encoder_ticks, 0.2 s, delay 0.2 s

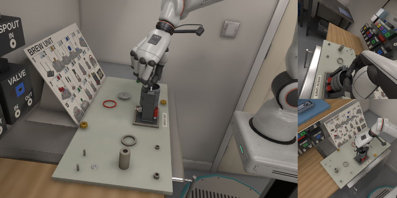R joints 9 6 110 20 69 -114, 553 48 1001, 1 -5 -100, 40 91 -4, 0, tips 24 53 155, 26 77 157, 9 62 95, -14 59 85, -31 57 77. Torso joints 478. Base. Camera 497 716 1342, 7 -86 -51, -98 -15 12
2147,2117,3303,2278,2835,752,0,24,53,155,26,77,157,9,62,95,-14,59,85,-31,57,77,478,0,0,2048

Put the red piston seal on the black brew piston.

2147,2117,3303,2277,2835,752,5,24,47,155,25,85,157,9,60,101,-14,57,90,-30,56,82,478,0,0,2048
